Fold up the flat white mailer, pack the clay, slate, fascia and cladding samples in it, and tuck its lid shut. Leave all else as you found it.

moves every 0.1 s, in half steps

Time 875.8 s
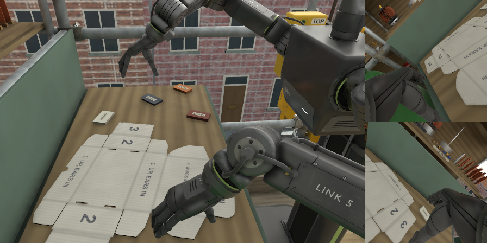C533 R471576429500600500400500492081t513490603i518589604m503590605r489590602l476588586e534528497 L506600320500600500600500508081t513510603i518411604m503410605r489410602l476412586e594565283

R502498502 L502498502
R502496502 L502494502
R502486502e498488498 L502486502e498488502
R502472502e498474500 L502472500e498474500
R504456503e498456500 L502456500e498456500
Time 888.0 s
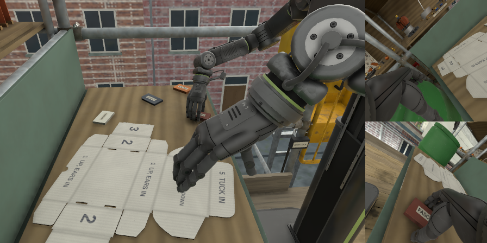C533 R521630459504600495467496406062t513501604i518575605m503576605r490577602l476580590e589571517 L516561312500600500599500511081t513510603i518411604m503410605r489410602l476412586e605527278

Rt500506500i500494500m500495500r500495500l501496502
R502500499t500506500i500494500m500495500r500495500l500496502
Ri500494500m500495500r500495500l500496501
Rt500506500i500495500m500495500r500495500l500496501
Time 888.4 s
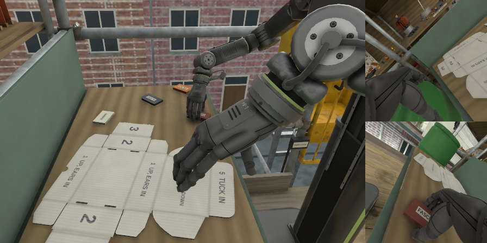C533 R521630459504600495467496406053t513504604i518568605m504570605r490571602l477575592e589571517 L516561312500600500599500511081t513510603i518411604m503410605r489410602l476412586e605527278

Rt500506500i500495500m500495500r500495500l500496500
Rt500506500i500495500m500495500r500495500l500498499
Rt500506500i500495500m500495500r500495500
Rt500506500i500495500m500495500r500495500
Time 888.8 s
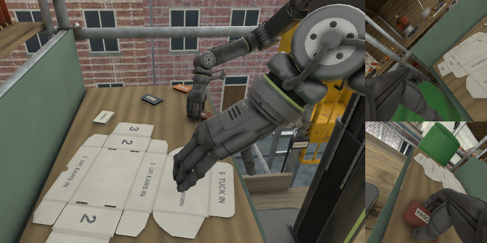C533 R521630459504600495467496406044t513507604i518563605m504564605r490565602l478570592e589571517 L516561312500600500599500511081t513510603i518411604m503410605r489410602l476412586e605527278

Rt500501500i500501500m500495500r500495500l499498499
Rt500503500i500499500m500499500r500494500l500493500
Rt500509500i500497500r500499500l500489500
Rt501515499i500494499m500499499r500499500
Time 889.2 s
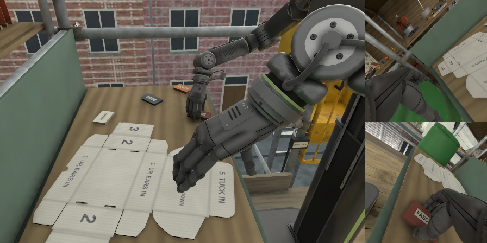C533 R521630458504600495467496406043t513507604i518562605m504562606r490562603l477563592e588571517 L516561312500600500599500511081t513510603i518411604m503410605r489410602l476412586e605527278

Rt501516499i500494499m500497499r500498499l500496500
R501488502t501516499i500493499m500496499l500498500
R500468500
R498446511t500515498i500492498r500498500
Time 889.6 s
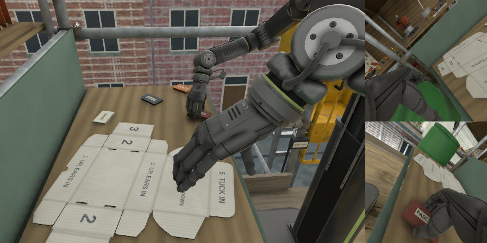C533 R521628459504600495467496406041t514509605i518562606m503562605r489562602l477558592e588570518 L516561312500600500599500511081t513510603i518411604m503410605r489410602l476412586e605527278

R491434529t499515498
R482442560
R471462596
R465488618
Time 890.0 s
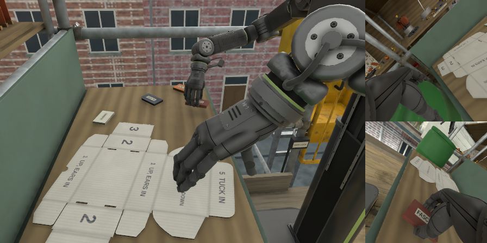C533 R518619467504600495467496406041t513509605i518562605m503562605r489563603l477558592e588564522 L516561312500600500599500511081t513510603i518411604m503410605r489410602l476412586e605527278

R462506627
R468526605
R479546570
R490556534
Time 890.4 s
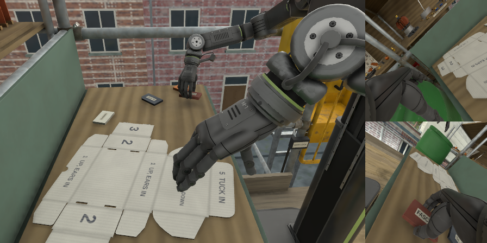C533 R512622485504600494467496406041t513509605i518562605m503562605r489563603l477558592e587563523 L516561312500600500599500511081t513510603i518411604m503410605r489410602l476412586e605527278

R499550513
R502534503
R503518500
hold
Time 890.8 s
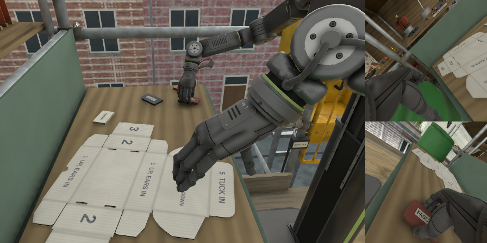C533 R512629486504600494467496406041t513509605i518562605m503562605r489563603l477558592e586566520 L516561312500600500599500511081t513510603i518411604m503410605r489410602l476412586e605527278

hold
hold
hold
Rt499507500i500496500m500498500r500498500 L501498529500504507500
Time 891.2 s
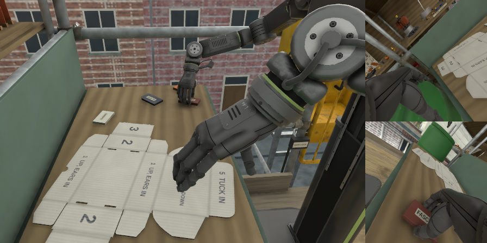C533 R512629486504600495467496406041t513509605i518562605m503563605r489563603l477558592e586566520 L516561312500600500599500511081t513510603i518411604m503410605r489410602l476412586e605527278

R502494499t500501500i500499500m500499500r500499500 L499496560500508517500
R500468500t500499500i500501500m500501500r500501500l500501500 L498494596499512526500e477508502
R501440502t500499500i500502500m500502500r500502500l500502500 L496490617499516533500e465514506
R501420502t500499500i500503500m500503500r500503500l500503500 L498490628499518536500e453528510
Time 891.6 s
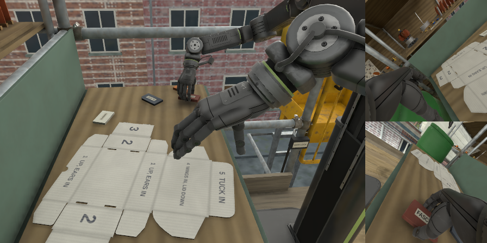C533 R512625486504600495467496406044t513507605i518563605m503564606r489564603l477559592e586564522 L515561325488599499599512505081t513510603i518411604m503410605r489410602l476412586e602528278

R503418500t500498500i500503500m500503500r500503500l500504500 L497490631500518537500
R502440499t500496500i500507500m500508500r500509500l501508500 L498492618502516533500
R502466499t500499500i500507500l500511500 L499492597503514528500
Rt500501500r500505499 L502496563503510518500
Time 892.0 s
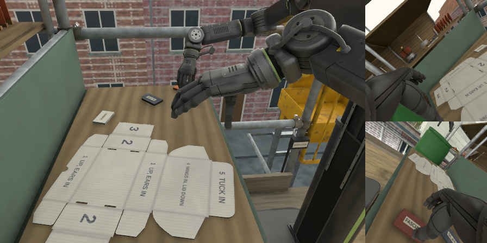C533 R512615486504600495467496406054t513504605i518571605m503572606r489572603l477570592e587559525 L513559346468595502595532495081t513510603i518411604m503410605r489410602l476412586e592535281

hold
L503498510
hold
hold
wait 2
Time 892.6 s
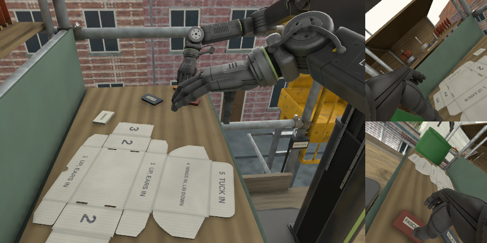C533 R512614486504600495467496406054t513506605i518572605m503572606r489573602l477572592e587559525 L513559349466594503594534494081t513510603i518411604m503410605r489410602l476412586e590537282

hold
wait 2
L503500498 B504502500
B514509500
B526517501
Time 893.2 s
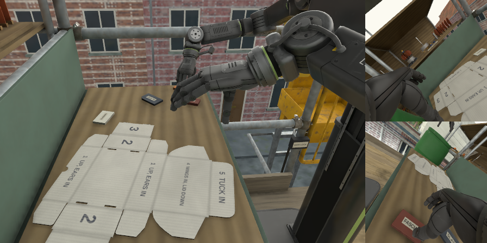C533 R511614485503600494467496406054t513506605i518572605m503572606r489573602l477572592e584559523 L512558348466594502594535494081t513510603i518411604m503410605r489410602l476412586e588537280

L494504492500500500500 B532521501
B529518501
B518511501
hold
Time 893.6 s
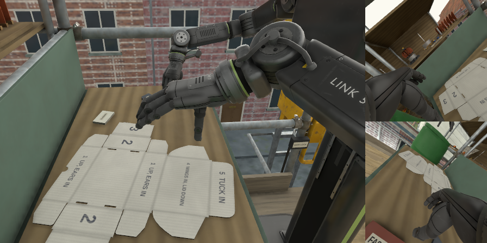C533 R498615475504600495467497406054t513506605i518572605m503572606r489573602l477572592e573559515 L499560337466594503594534494081t513510603i518411604m503410605r489410602l476412586e578537272

L519488513
hold
hold
hold
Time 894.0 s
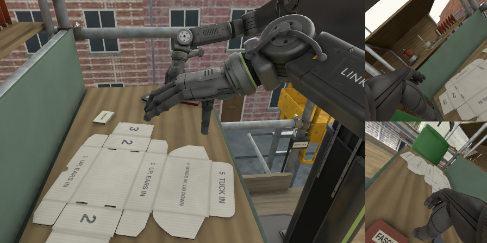C533 R500614477504600494467496406054t513506605i518572605m503572606r489573602l477572592e574558515 L502558339465594502594535494081t513510603i518411604m503410605r489410602l476412586e578536272

hold
hold
hold
hold
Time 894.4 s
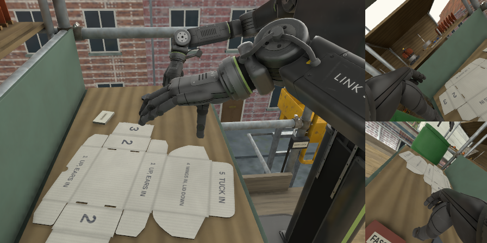C533 R499614476504600495467496406054t513506605i518572605m503572606r489573602l477572592e574558515 L501559338466594502594534494081t513510603i518411604m503410605r489410602l476412586e578536272

hold
hold
hold
hold
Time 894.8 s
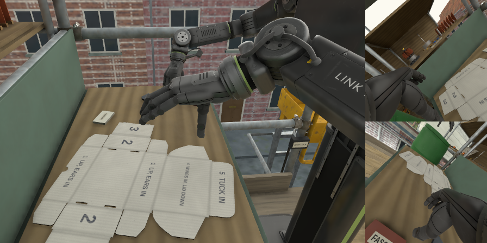C533 R499614476504600495467496406054t513506605i518572605m503572606r489573602l477572592e574559515 L500559338466594502594534494081t513510603i518411604m503410605r489410602l476412586e578536272

E510498
E535493
E569486
E600480
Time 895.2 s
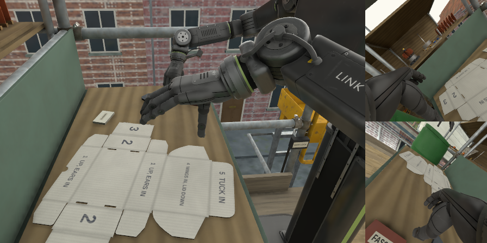C533 R499614476504600495467496406054t513506605i518572605m503572606r489573602l477572592e574559515 L501559338466594502594534494081t513510603i518411604m503410605r489410602l476412586e578536272

E615477
E611478
E587483
E553489
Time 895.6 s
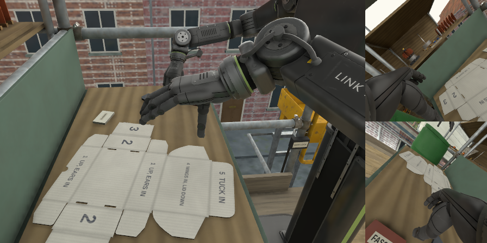C533 R499614476504600495467496406054t513506605i518572605m503572606r489573602l477572592e574559515 L501559338466594502594534494081t513510603i518411604m503410605r489410602l476412586e578536272

hold
hold
hold
hold
hold
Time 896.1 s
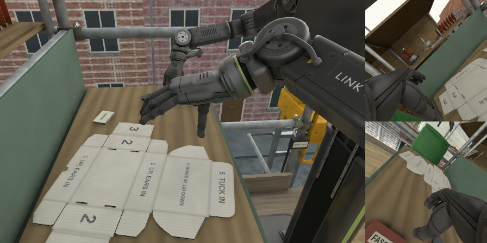C533 R499614476504600495467496406054t513506605i518572605m503572606r489573602l477572592e574559515 L501559338466594502594534494081t513510603i518411604m503410605r489410602l476412586e578536272

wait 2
L502504504500502500500
L502512512500508500500e496516506
L501524524500514498500e494530508
L501536534500522498500e493548516
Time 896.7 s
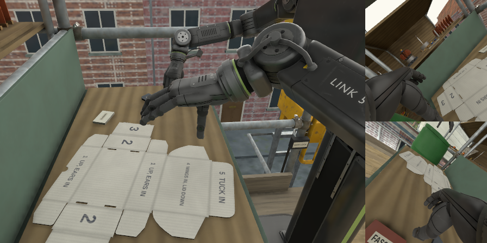C533 R499614476504600495467496406054t513506605i518572605m503572606r489573602l477572592e574559515 L500562341466594504594534489081t513510603i518411604m503410605r489410602l476412586e578538272

L500550544500528498500e497568520
L504562550502530498500e503584528
L506572550504532500500e515598535
L510580546506530502500e531606539
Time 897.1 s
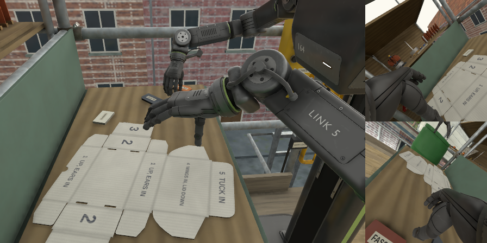C533 R499614476504600495467496406054t513506605i518572605m503572606r489573602l477572592e574559515 L500570348469594509591533475081t513510603i518411604m503410605r489410602l476412586e578551276

L515586539506526502500e548612546
L521592527506520504500e568612553
L526598511506514504500e588604557
L532602493e602592558
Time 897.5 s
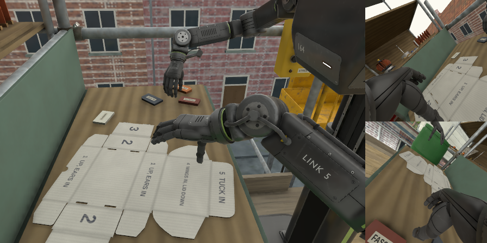C533 R499614476504600495467496406054t513506605i518572605m503572606r489573602l477572592e574559515 L503585354469593517586536464081t513510603i518411604m503410605r489410602l476412586e587569284

L537602479500500502500e608576558
L543598470496496502500e608560554
L545590464494494500500e600544550
L543578464494494498500e588530543
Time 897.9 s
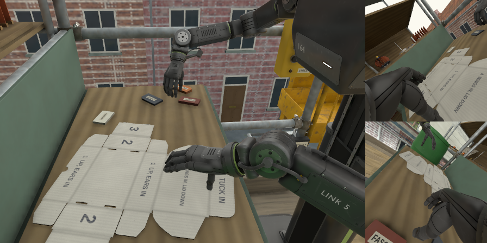C533 R499614476504600495467496406054t513506605i518572605m503572606r489573602l477572592e574559515 L509601350467593516586536464081t513510603i518411604m503410605r489410602l476412586e605580293

L537560469494494498500e569518535
L527540477e545510524
L517520487496496500500e524506513
Le508502504
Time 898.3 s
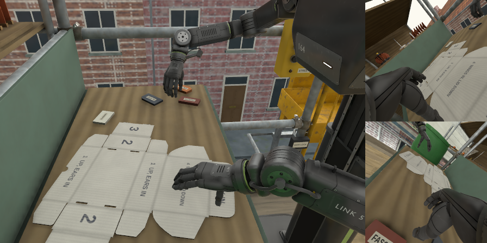C533 R499614476504600495467496406054t513506605i518572605m503572606r489573602l477572592e573559515 L514610345468594513587535466081t513510603i518411604m503410605r489410602l476412586e614582298

hold
L502500500
hold
hold
R497498468498508504500t500495500i500505500m500505500r500505500l500507499 L502522500t500495501i500505501m500505500r500505500l500503502
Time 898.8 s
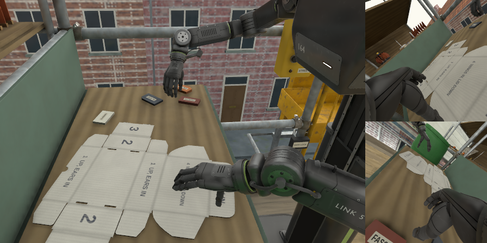C533 R499614476504600495467496406054t513506605i518572605m503573606r489573602l477572592e573559515 L514610345468594512588534466081t513510603i518411604m503411605r489410602l476412586e615582298

R492500434494514506500 L502542500500502500500t500490501i500510501m500511500r500511500l500508504
R490502400492522510500 L502542500t500492501i500506501m500511500r500511500l500509504
R487502379490526512500 Lt500495500i500505500m500505500r500505500l500503501
R485502367488530512500 Lt500497500i500502500r500503500l500502501
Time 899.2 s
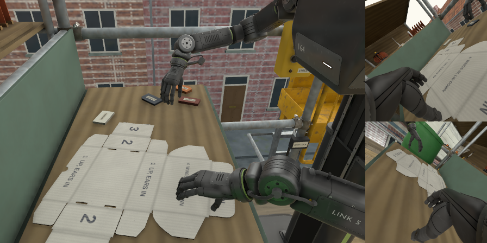C533 R497615460498600490456491411063t513501605i518577605m503577606r489578602l477578590e574563512 L514616346468594512587534466067t513501605i518421606m503421605r490421602l476420589e615583299

R483500363485530513500 Lt500486501i500508501m500503500
R485500361485530513500 Lt500498500i500502500m500502500
R485500361485530513500 L502500500t500492500i500504500m500503500
R485500361487532514500 Lt500505499i500498499m500499500
